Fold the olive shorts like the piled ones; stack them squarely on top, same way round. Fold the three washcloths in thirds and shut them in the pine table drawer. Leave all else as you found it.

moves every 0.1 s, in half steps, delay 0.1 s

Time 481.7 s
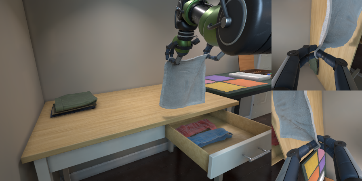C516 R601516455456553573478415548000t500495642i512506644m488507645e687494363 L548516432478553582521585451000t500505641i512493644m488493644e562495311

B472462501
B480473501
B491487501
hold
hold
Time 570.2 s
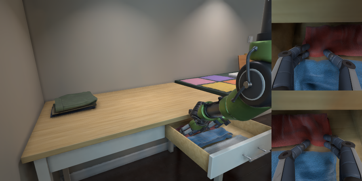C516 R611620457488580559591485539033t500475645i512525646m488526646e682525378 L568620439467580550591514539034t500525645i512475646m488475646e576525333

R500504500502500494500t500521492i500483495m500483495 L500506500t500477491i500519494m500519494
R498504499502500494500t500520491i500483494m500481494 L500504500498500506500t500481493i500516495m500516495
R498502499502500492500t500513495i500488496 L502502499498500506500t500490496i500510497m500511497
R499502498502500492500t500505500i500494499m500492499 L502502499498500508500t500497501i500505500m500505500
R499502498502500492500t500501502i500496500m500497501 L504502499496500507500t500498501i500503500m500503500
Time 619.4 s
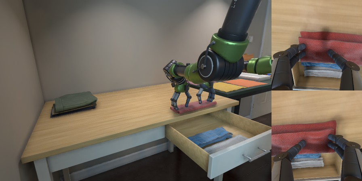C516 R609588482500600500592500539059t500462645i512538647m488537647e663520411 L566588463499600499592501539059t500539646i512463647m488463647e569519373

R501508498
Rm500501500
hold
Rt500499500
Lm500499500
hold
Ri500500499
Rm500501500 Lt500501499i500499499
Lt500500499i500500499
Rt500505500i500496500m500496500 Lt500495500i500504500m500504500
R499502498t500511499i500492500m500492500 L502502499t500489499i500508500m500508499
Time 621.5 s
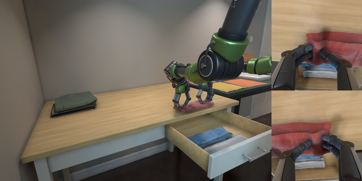C516 R607589481500600500592500539031t500475645i512523646m488523646e663520412 L567589464499600500592501539020t500518644i512481645m488481645e569518373

R497504497501500498500t500504499i500498500m500498500 L506502500t500506502i500496502m500496502
R497504497t500510497i500493499m500493499 L506504500t500502501i500498501
R497504497t500518494i500487497m500487497 L506504500499500502500t500496499i500503500m500502500
R495504496t500524490i500481494m500481494 L506506500t500490497i500508498m500507498
R495504496501500498500t500520491i500483494m500482494 Lt500483494i500513496m500513496
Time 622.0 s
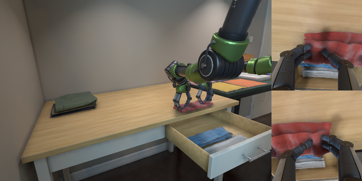C516 R607589480501600501592499539014t500485642i512517645m488517645e662519412 L568589464499600500592501539027t500522645i512478646m488478646e569518374

Rt500514495i500487496 L506506500499500502500t500478491i500518494m500518494
R497502495t500510497i500489497m500488496 Lt500481491i500516494m500517494
R495502495501500498500t500512495i500488496m500486495 L506502500499500502500t500485493i500514495m500515495
R495504495t500514494i500486495m500485495 L506502500
R495504495501500498500t500515493m500484494 L506502500499500502500t500485493i500514495m500514495
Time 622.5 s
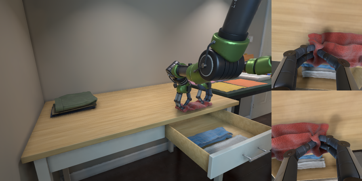C516 R606589480502600501592497539006t500490641i512513644m488513644e662519412 L569589464497600499592503539005t500509641i512488644m488487644e570518374

R497504497501500498500t500516492i500485494m500483494 Lt500484492i500515494m500515494
Rt500516492i500484494m500483493 L502504499499500502500m500516494
Lt500484492i500515494
Rm500483493
Rt500517492 Lt500483492m500516493
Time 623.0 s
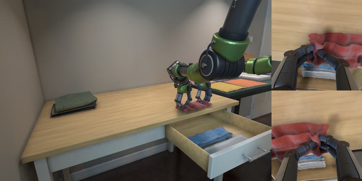C516 R605589480504600501592496539005t500491641i512512645m488513645e661519412 L569589464496600499592504539004t500509641i512488644m488487645e570518374

Ri500484493 Li500516494
hold
Rm500482493 Lm500517493
Lt500482491
hold
hold
Li500517493
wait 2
R501500498 L501500498
R502496499 L501494498499500498500m500518493
R504488499 L499488498
R506480500499500502500t500518491 L497480497501500496500m500518492
R506472500 L493472494504500495500t500481490
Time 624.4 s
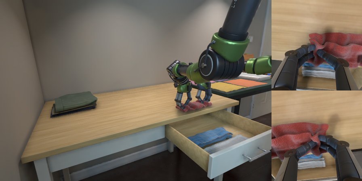C516 R606588480503600501592496539004t500490642i512512645m488512645e662519411 L569588465497600498592503539003t500509642i512489645m488488645e570518374

R507464498501500504500i500484493 L491464489506500493500i500517492
R508462494502498507500m500483493 L488462484508500494500
R507460490504500507500i500484493 L489460480508500494500
R504464485504500507500t500519490 L491464475508500494500
R502466478504500507500i500484493 L495466474510500494500m500518492
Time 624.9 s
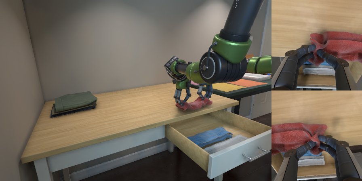C516 R607581479500600503592499539004t500490642i512511645m488510644e664521408 L567581462501600503592498539003t500509642i512489645m488488645e569520369

R501470473502500507500 L497470468510500494500
R501472467502500507500 L500474465509502496500
R503478468503500505500 L501478465507502496500
R502482469503500505500 L503482468
R503488474 L501488473503500497500
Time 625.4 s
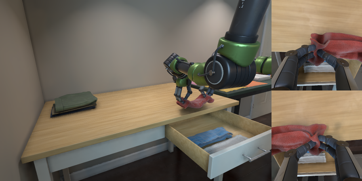C516 R607576474495600505592502539003t500490642i512511645m488510644e667523402 L567576456504600509592493539003t500509642i512489645m488489645e570522361

R501490482 L501490482503500497500
R501494488
R500496494
L501498496
hold
hold
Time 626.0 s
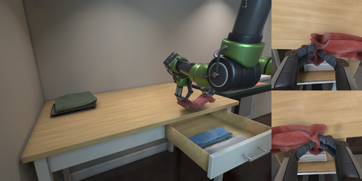C516 R607575472495600505592503539003t500490642i512511645m488510644e668523400 L567575454506599510592491538003t500509642i512489645m488489645e571523358

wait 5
R502498494 L502498494
R505498489501500502500 L503498490
R507498483 L505498483501500502500
R508500477 L505498474
R511500470502498501500 L507500467
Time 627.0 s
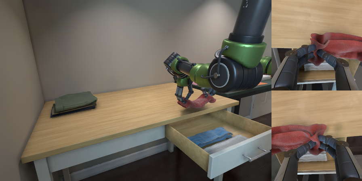C516 R608575470494600505592504539003t500490642i512511645m488510644e669524398 L568575452505599510592492538003t500509642i512489645m488489645e571523356

R514500464 L509500461501500502500
R516502457504500501500 L512502458
R519504453504500501500 L513504452503500503500
R520508450 L515508448503500503500
R520512450504500501500 L515512446503500505500
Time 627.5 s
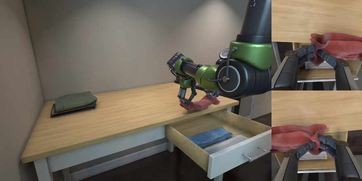C516 R610576462493600507592503540003t500490642i512511645m488510644e673525390 L570576444503599511592493538003t500509642i512489645m488489645e574525347

R520516450504500501500 L513516446503500505500
R520520452504500501500 L513520447
R519524453504500501500 L512524449503500503500
R519526455503500503500 L513528452503498503500
R519530455503500503500i500484493 L513530454
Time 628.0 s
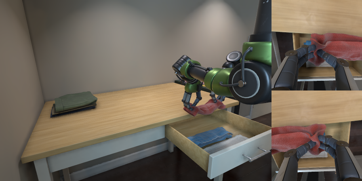C516 R614580453492599509592503540003t500490642i512511645m488510644e679525381 L572580434501599513592494538003t500509642i512489645m488489645e577525336

R518534457 L512534456501500504500
R517538461504500501500 L509538461501500504500
R515542467 L508542463
R514544471m500484493 L507546469
R513548477t500520489 L506548472
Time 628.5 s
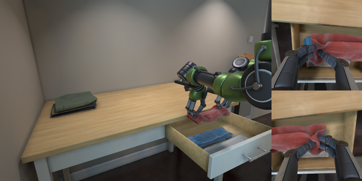C516 R617587446491599511592504540003t500489643i512510645m488509644e683524374 L574587427499599514592496539003t500509642i512490645m488489645e578525329

R512550480 L504550478
R509552484498500499500 L505552483
R508554488 L504554487498500501500
R507554491 L503554488
R505554495499500498500 L500554492498500499500
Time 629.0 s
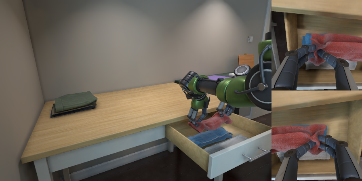C516 R618597443491599510592504540003t500489643i512510645m488509644e684524373 L575597424498599513592496539003t500509642i512490645m488489645e579524328

R503556497497500497500 L500554494498500499500
R503556497 L499556496496500499500
R503556497497500497500 L499554496
R502550499 L499552496496500499500
R502546499498500499500 L499546498
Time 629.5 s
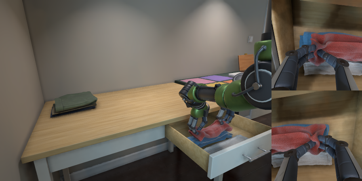C516 R618608442493599508592503540003t500489643i512510645m488509644e682525376 L575608423499599511592496539003t500509642i512490645m488489645e578525330

R502538499498500499500 L499540498496500499500
R504534499 L499532498
R504526501499500498500 L499526498
R502520501 L499518498
Rt500521489 L498512499
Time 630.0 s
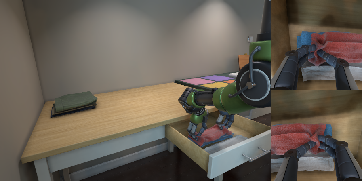C516 R618614442493600507592504540003t500489643i512510645m488509644e680525378 L576614423500600510592496539003t500509642i512490645m488489645e577525334

hold
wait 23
R504502499m500485493 Lt500481490i500516493m500516492
Rt500518491i500487494m500487494 L501502498t500484492i500513494m500514494
R501504498499500496500t500515494i500489496m500490496 L502504499495498503500t500488495i500510496m500511496
R497504497500498492500t500513494i500491496m500491496 L506504502492496506500t500489496i500509497m500509496
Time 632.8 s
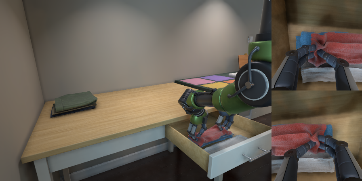C516 R618615442494600507592503540004t500489643i512510645m488509644e680525379 L576615423500600509592496539003t500510643i512490645m488489646e577525334

R497504497498498493500t500509497i500494498m500495498 L504504501495496503500t500493498i500505498m500506498
R498502499498498501500t500499500i500503500m500503501 L500502500499498498500t500502501i500498500m500499500
R502502501493500509500t500492502i500508502m500509502 L497502497503498490500t500509502i500492501m500493501
R504500501494500513500t500492502i500508501m500510502 L497500497506500487500t500509502
R506500502494500513500t500489502i500511502m500513502 L497500497506500487500t500513502i500490501m500490500
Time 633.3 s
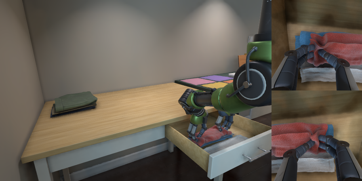C516 R618615442493600505591505541014t500483645i512515646m488514646e679525380 L576615423502600508591495541015t500516645i512484646m488484646e577525335

R506500500494500513500t500491501i500510501 L499498498506500487500i500495500
Rt500490501i500511501m500512501 L499498498505500491500t500511501i500495500m500492500
R504500501496500507500i500509501 L499498498504500493500m500497500
R504500501m500508500 Lt500506500
Rt500499500i500502500m500503500 Lt500503500
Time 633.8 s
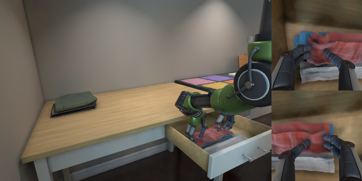C516 R619615442487599502591512540037t500472646i512527647m488527647e679525380 L575615423508599511591488540034t500529646i512478646m488477646e577525335

Rt500507498i500494499m500494499 Lt500497499i500502500m500501500
Rt500515495i500488497m500487497 Lt500489498i500506499m500505499
Rt500522492i500483495m500482495 Lt500484495i500510497m500510497
Rt500517494 Lt500484495i500511497m500511497
Rt500508498i500493498m500492498 Lt500491497i500507498m500507498
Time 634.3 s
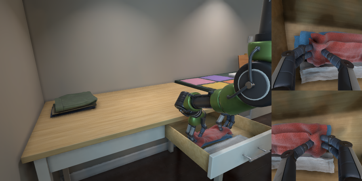C516 R619615442486599501591512540012t500487641i512516644m488516644e679525380 L575615423509599512591487540016t500517642i512485644m488484644e577525335

Rt500502501i500497500m500497501 Lt500497500i500502500m500502500
Rt500500501i500499500m500499501 Lt500500501i500500501m500500501
Rt500500501i500499501m500499501 Lt500501501i500499501m500499501
Rt500501500i500498500 Lt500500501i500500501
Rt500500501i500499501m500500501 Lt500500501
Rt500499501 Lt500501501m500499501
Rt500499501i500501500m500501500 Li500499500
Lt500501501m500499501
hold
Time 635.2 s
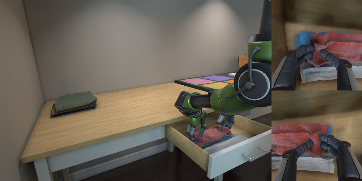C516 R619615442486599501591512540018t500482645i512517646m488517646e679525380 L575615423509599512591487540018t500519645i512484646m488483646e577525335

Rt500499501i500500501m500500501
Ri500500501m500500501 Lt500501500
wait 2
R495498496497500503500 L508500502499500496500m500499500
R491498495494500507500t500499500i500501500m500501500 L513500506500500492500i500499500m500498500
R493500496491500510500t500498500i500503500m500503500 L513500506501500488500t500502501i500496501m500497501
R497502497492500512500t500497500i500504500m500504500 L508502502504500487500i500495501m500497501
R501504498494500513500t500497500 L502502501506500487500t500503500m500497500
